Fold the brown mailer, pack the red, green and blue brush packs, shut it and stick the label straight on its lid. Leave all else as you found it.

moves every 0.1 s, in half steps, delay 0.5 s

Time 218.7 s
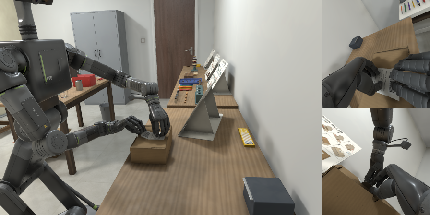C519 R472610494584546469546411494006t517533625i521554625m504554624r487553622l473553609e389596438 L489613489498600497457502590011t517464621i521439623m504437623r487431621l473429609e436562576

R468494508t495503498 Lt496511503i500491503m500494503
R486496504t499502500
Rt501500501 Lt496510503m500495503
Rt502500501
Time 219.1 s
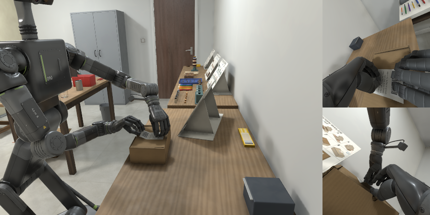C519 R469610494584545469546411494014t517531625i521560625m504559625r488561622l472562609e387597438 L489613489499600495457504590004t518460620i521442622m504439622r488433621l473429609e436563576

Li500492502
Lt497510503
R505500497
R507502498
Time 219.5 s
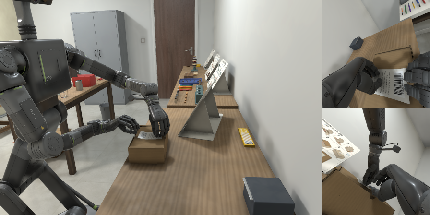C519 R463609495584545470546411494011t513534623i521560625m504560625r488561622l472562609e385597437 L489613489499600495457504590012t518464621i521439623m504436623r487430622l473429609e435562576

hold
hold
R502500501 L498524506
R485498501 L496504507
R467494498t501496500i500503500m500503500r500503500l500504500 L498484508
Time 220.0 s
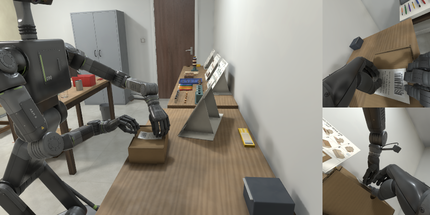C519 R463609495584546470546411494011t514534624i521560625m504560625r488561622l472562609e386597437 L489613489499600495457504590012t518464621i521438623m504436623r487430622l473429609e436562576

R461490472503498505500t501490500i500509500m500509500r500509500l500508500 L511482510502494501500
R466486445506494506500t500486500i500514500m500514500r500510500l499513500 L526488511500490500500t499503500m500499500e508486501
R472484426510492508500i500511500r500511500l500510500 L519504506m500499500
R479482422510494508500l500506500 L506516500
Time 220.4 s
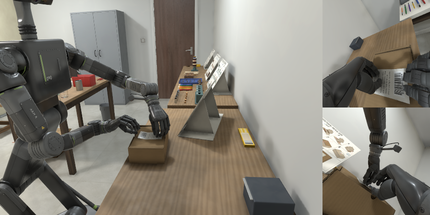C519 R464610496584546470546411494011t514534624i521560625m504560625r488561622l472562609e386597438 L489613489499600496457503590014t518465622i521437624m504435623r487430622l473429609e436562576

R486480420510494508500e484482408 L499520497500498500500
R491480417510492509500r500501500e487474405 L499520502
R498482417510494509500e486468407 L497520501502500501500
R502482418510494508500 L497518501
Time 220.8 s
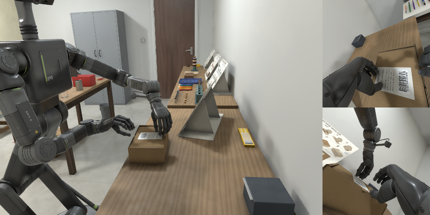C519 R456608488583550474549413492033t515523624i521571625m504571625r488570622l472573610e381598430 L492611492498600497453502588028t515475624i521431625m504431625r487430622l473429609e436560577

R508482418510494508500 L499500502t500500501
R510482419508494509500 L492484504t500499501
R510480423508494507500 L467478504m500499501
R509480427508494507500e491440424 L439482505
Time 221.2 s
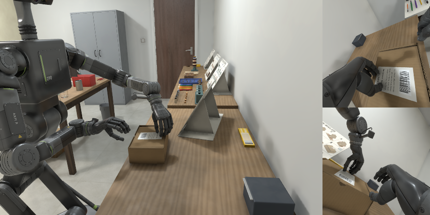C519 R453604472580557482556418489040t515519624i521574625m504575625r488575622l472576610e377595410 L492612492498600496452502588030t515476624i521431625m504431625r487430622l473429609e436561577

R510480432508494507500 L424492509
R513480435508494507500 L428498508m500501500
R517482442508494507500 L456510505
R517486447506496506500 L484524503
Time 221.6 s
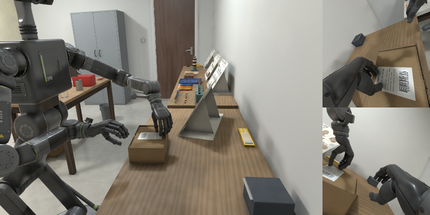C519 R455601454577563490562422486040t515519624i521574625m504575625r488575622l472576610e373586391 L491611492498600497452501588030t515476625i521431625m504431625r487430622l473429609e437560577

R519488454504496506500 L499526502
R517488461505496504500 L500524500
R509492478 L499518502
L499514504m500498500
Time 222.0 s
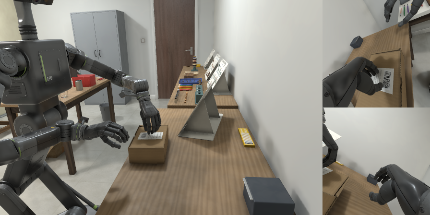C519 R457597440574567498566427484040t515519624i521574625m504575625r488575622l472576610e370573376 L477609493498600497452502588029t515475625i521431625m504430626r487430622l473429609e432562585

L499498504m500497500
L494482504
L472480503m500499501
L450490505
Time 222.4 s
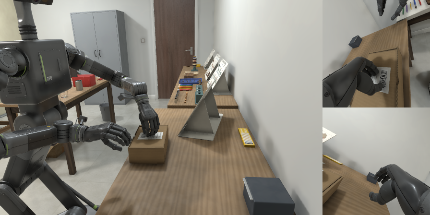C519 R461595431572570503569430483040t515519624i521574625m504575625r488575622l472576610e368563369 L476613493498600497452502588029t515476625i521431625m504433625r487430622l473429609e431563585

L458508505m500501500
L484518503
L499522502
L502518501
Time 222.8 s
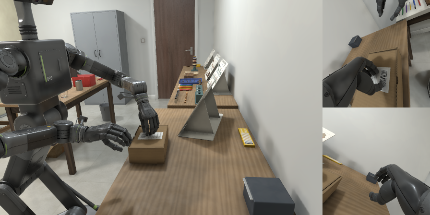C519 R461595431571570503569430483040t515519624i521574625m504575625r488575622l472576610e368562368 L476611493498600497452501588030t515475625i521431625m504430625r487430622l473429609e431563585

L499516502
hold
Lm500498501
hold
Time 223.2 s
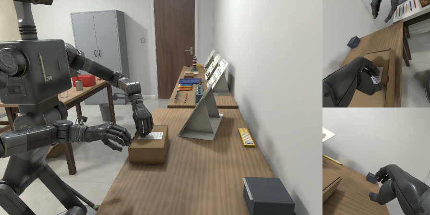C519 R461594431572570503569430483040t515519624i521574625m504575625r488575622l472576610e368562368 L469613494498600497452502588029t515475625i521431625m504431625r487430622l473429609e428564588

Lt500500499
hold
Lm499497502
Lt500499500
Li501499501
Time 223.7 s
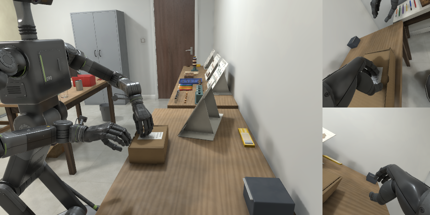C519 R461595431572570503569430483040t515519624i521574625m504575625r488575622l472576610e368562368 L469613494498600497452502588029t515476625i521431625m504432624r487430622l473429609e428565588

R499498502 Lt501498501i501498501m500495503
hold
R501500503 Lt501497500
Lm500494503
hold
L499504504
